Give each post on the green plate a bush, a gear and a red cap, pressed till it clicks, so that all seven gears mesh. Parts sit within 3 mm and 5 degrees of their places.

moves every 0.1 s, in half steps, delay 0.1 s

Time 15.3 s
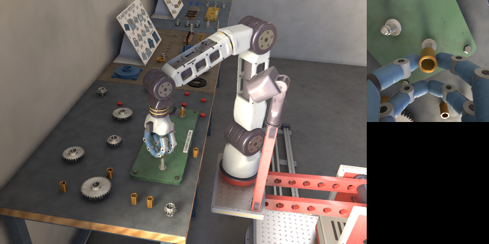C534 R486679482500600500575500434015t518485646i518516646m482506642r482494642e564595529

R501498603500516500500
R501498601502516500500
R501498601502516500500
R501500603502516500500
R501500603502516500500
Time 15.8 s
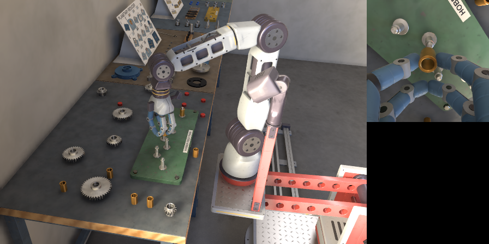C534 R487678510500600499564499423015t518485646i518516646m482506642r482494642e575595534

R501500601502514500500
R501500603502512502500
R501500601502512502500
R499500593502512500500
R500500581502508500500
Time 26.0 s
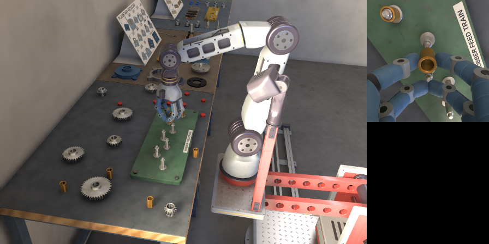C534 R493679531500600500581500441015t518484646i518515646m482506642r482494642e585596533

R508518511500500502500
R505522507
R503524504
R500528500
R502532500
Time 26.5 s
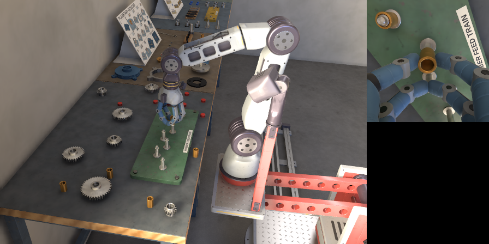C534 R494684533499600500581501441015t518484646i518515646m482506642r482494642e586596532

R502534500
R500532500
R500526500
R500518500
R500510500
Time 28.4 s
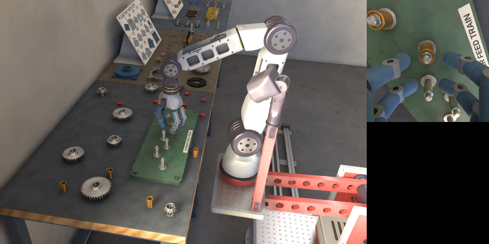C534 R494687531500600500581500441042t518470647i518528647m482524646r482476646e584595532

R484468415500506498500
R482486404500508498500
R481496400498508500500
R481500400498508500500m500501500r500499500
R481502400498508500500
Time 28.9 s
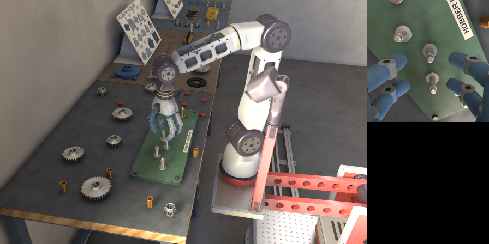C534 R490680507500600500577500436050t518467647i518533647m482532646r482468646e578595535

R481502398498508500500
R481502398498510500500
R481502400498510500500
R481500400498510500500
R481500400498510500500
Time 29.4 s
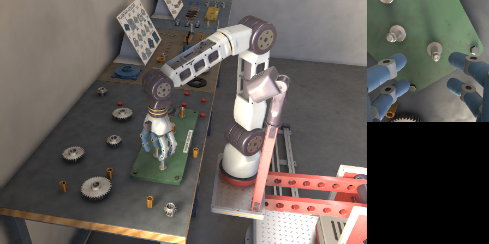C534 R485681480500600500571500429050t518467647i518533647m482533646r482467646e564595529

R481502400500510500500
R481502400500508500500
R479506400498508500500
R480514404498508500500
R484524415498506500500
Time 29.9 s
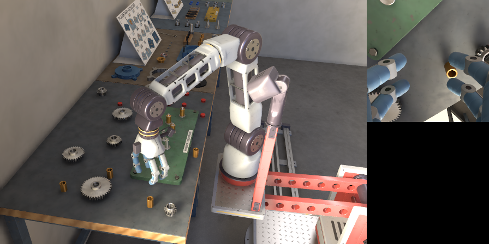C534 R480682452500600501564501423050t518467647i518533647m482533646r482467646e550598515

R488530429498504500500
R491532453498504500500
R495530477
R499518492
hold
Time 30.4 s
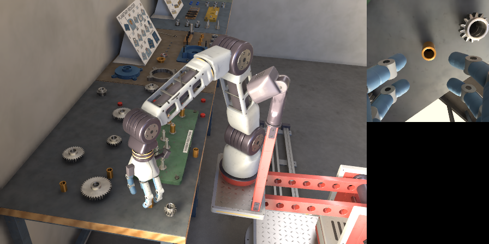C534 R477689438500600500561500421050t518467647i518533647m482533646r482467646e541602503

hold
hold
R500522500t500504500i500497500m500497500r500503500
R500544500t500507500i500493500m500493500r500507500
R500542500t500510500i500490500m500490500r500510500
R502524500t500511500i500488500m500489500r500511500
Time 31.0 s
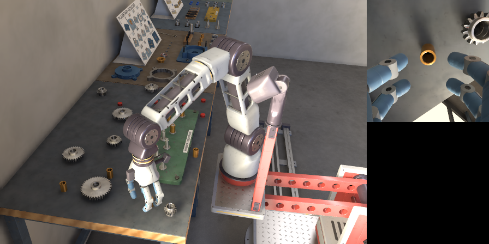C534 R477694438500600500562500421044t518470647i518531647m482530646r482470646e540603502

Rt500511500i500488500m500488500r500512500
R500502500t500511500i500488500m500488500r500512500
Rt500502499i500497499m500498499r500502499
Rt500506498i500491497m500492497r500508497
Rt500511495i500484493m500487494r500513494
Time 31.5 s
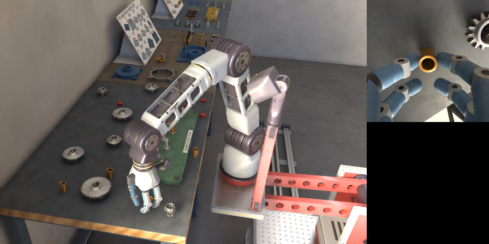C534 R477697438500600500562500421018t518484647i518517647m482515646r482485646e540603502

Rt500514494i500481492m500483493r500517493
Rm500488495r500512495
Rt500514495i500480492m500491497r500509497
hold
hold
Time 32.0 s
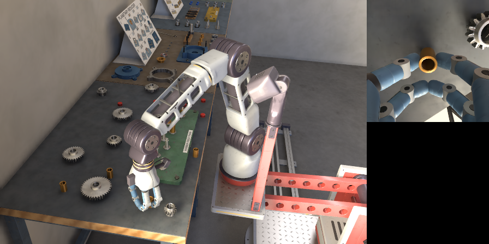C534 R477697438500600500562500421015t518485646i518516646m482506642r482494642e540603502

R501476506
R500450516
R502436542500502500500
R504438570
R507448590500502500500
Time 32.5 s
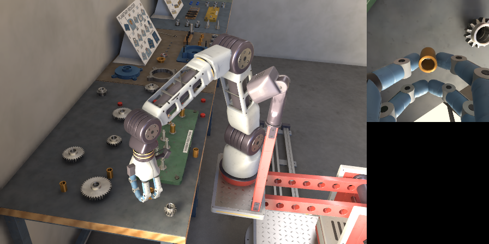C534 R477689443500600500561500421015t518485646i518516646m482506643r482494643e543601506

R508462598500502500500
R507474604502504500500
R507482606
R507490606502502500500
R507494606500502500500
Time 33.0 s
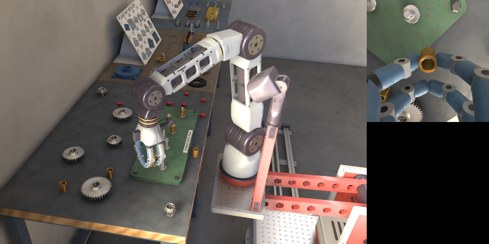C534 R479679469500600500559500419015t518485647i518516646m482506643r482494643e555596522

R508498608500504500500
R508498608502504500500
R508500608
R507500606502502500500
R506500598
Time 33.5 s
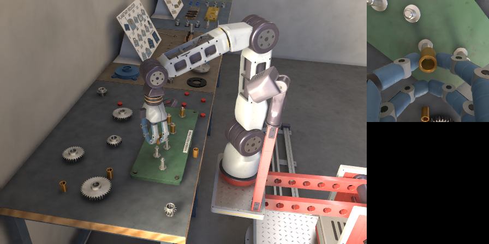C534 R481679499500600499557499418015t518485647i518516646m482506643r482494643e567594531

R506500586502502500500
R506500566
R503498546
R501498524
hold
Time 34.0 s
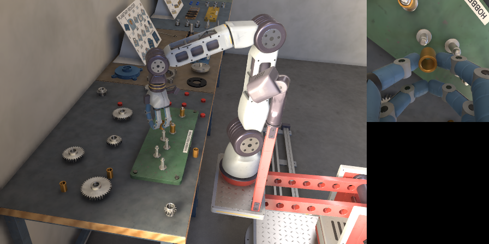C534 R483678519500600499556500417015t518485647i518516646m482506643r482494643e574594533

hold
hold
hold
R505510503
R511518508
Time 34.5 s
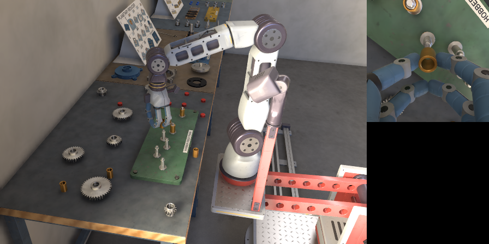C534 R483678520500600500556500417015t518485647i518516646m482506643r482494643e574594533

R509522507
R502524502500500502500
R500530500
R500532500
R500534500
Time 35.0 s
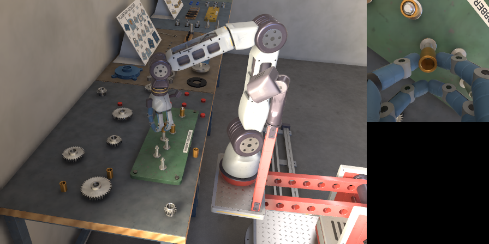C534 R484685522499600500556501417015t518485647i518516646m482506643r482494643e574594533

R500532500
R500526500
R500518500
R500510500
hold
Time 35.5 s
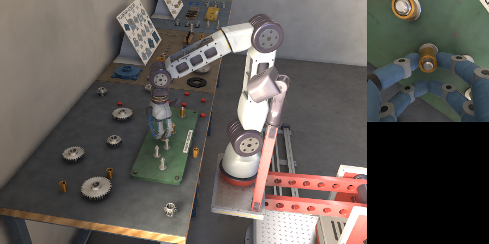C534 R484692522499600500556501417015t518485647i518516646m482506643r482494643e572594533

hold
Rt500511496i500485495m500494497r500506497
Rt500504499i500495499m500498499r500502499
Rt500499500i500500499m500501500r500499500
Ri500500499
Rt500499500i500500499m500501500r500499500
Ri500501500m500501500r500499500
R500498500t500497500i500503500m500503500r500497500
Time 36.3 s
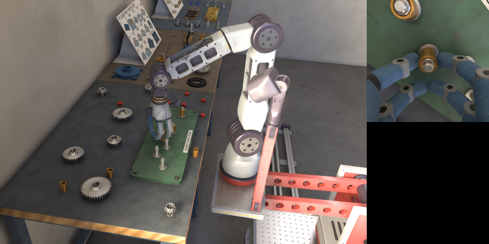C534 R484693522499600500556501417019t518483647i518518646m482507643r482493643e571594533

R500494500t500493499i500507500m500510501r500490501
R500474500t500490499i500510500m500515502r500485502
R495454495500500498500t500489500i500511501m500518503r500482503
R470448474t500490500i500511500m500517502r500483502
R442456452500498498500i500507500
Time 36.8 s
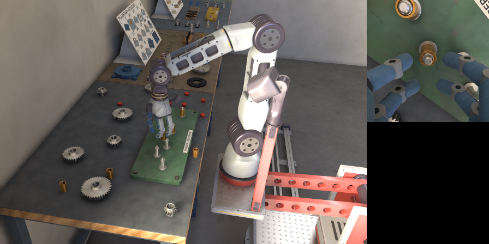C534 R484687521499600500556500417038t518473646i518527647m482521645r482479645e573594533

R426474436500496500500i500503500
R421490431500496500500
R417498429500496500500
R417500427498496500500
R417502427498496500500
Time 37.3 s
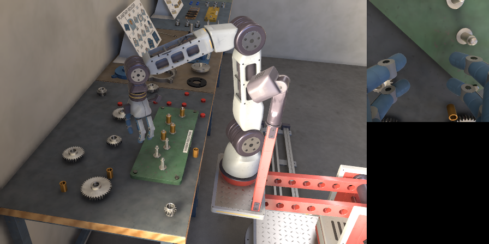C534 R465681505500600501559500419051t518467646i518534647m482532646r482468646e553596528

R417502429500496502500
R419500429500496502500
R419500429498496500500
R417502429498494500500
R417502429
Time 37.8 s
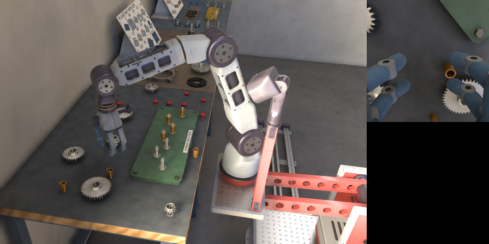C534 R443681485501600500562500421050t518467646i518534647m482532646r482468646e529604517

R417500429500496502500
R419502427500496502500
R419506427498496500500
R419512431498496500500
R426522438498496502500
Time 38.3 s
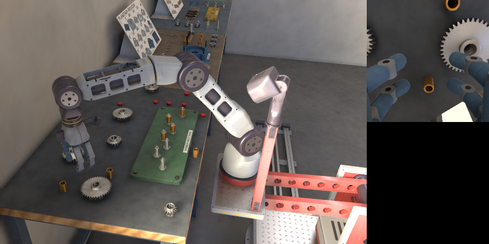C534 R420681465501600500565500424050t518467646i518534647m482532646r482468646e506621503

R438530446500496502500
R458534464
R477534481
R491516493
hold
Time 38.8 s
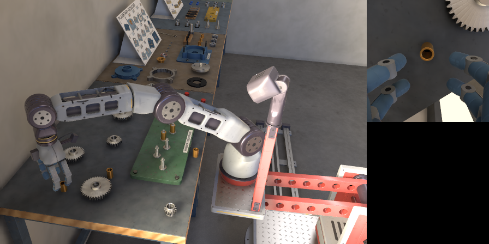C534 R406689453500600501567500426050t518467646i518534647m482532646r482468646e490642493

hold
hold
R500524502t500501500i500498500m500499500r500501500
R501544504t500505500i500494500m500495500r500505500
R500540502t500508500i500491500m500492500r500508500
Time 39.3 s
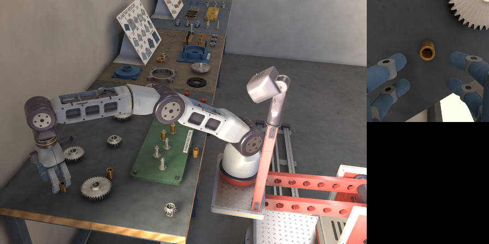C534 R406691453500600500567500426050t518467646i518533647m482532646r482468646e490642493

R502522500t500510500i500489500m500489500r500511500
R502510500t500511500i500489500m500488500r500511500
Rt500511500i500488500m500488500r500511500
Rt500511500i500489500m500489500r500511500
Rt500503499i500494498m500495499r500505499
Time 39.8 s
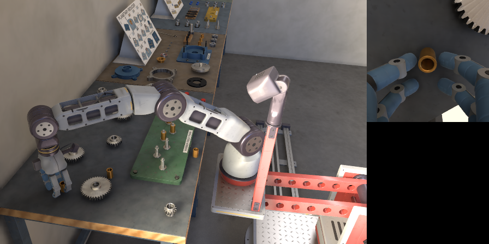C534 R406697453500600500567500426022t518481646i518519647m482518647r482481646e491640494

Rt500506497i500488495m500491496r500510496
Rt500511494i500481490m500486492r500515492
Rt500513494i500481491m500486493r500514493
Rt500514494i500481492m500489495r500510495
Rr500509497
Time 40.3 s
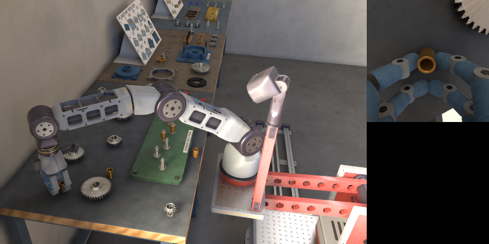C534 R406697453500600500567500426015t518484646i518515646m482506642r482494642e491640494

Rm500491497
R500496500
R505474503
R516452510500498500500
R538438525500496500500
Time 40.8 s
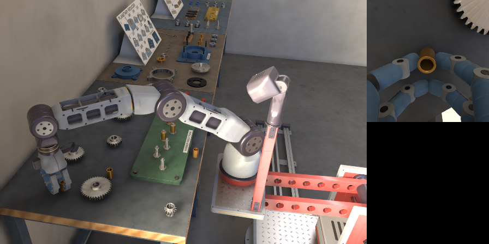C534 R407695454500600500567500426015t518484646i518515646m482506643r482494643e492640494

R562438539500494500500
R580446549500494500500
R587462554500494498500
R591474557500494498500
R592482559500494500500
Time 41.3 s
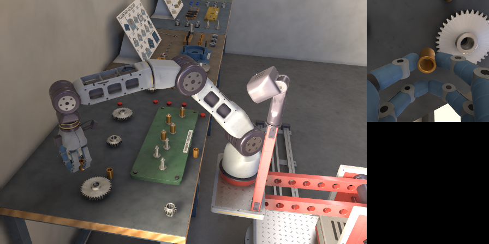C534 R424681464500600500570500429015t518484646i518515646m482506643r482494643e509618504

R593490559500492500500
R593496559500492498500
R593498557502492498500
R593498557502492500500
R593498559500492500500
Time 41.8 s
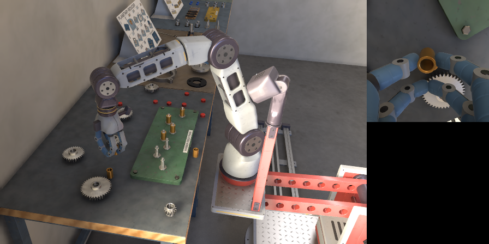C534 R449679480500600500575500434015t518484646i518515646m482506643r482494643e535602517

R593498559500494498500
R593500559502494498500
R591498557502494500500
R585498554500494500500
R576498548500496498500
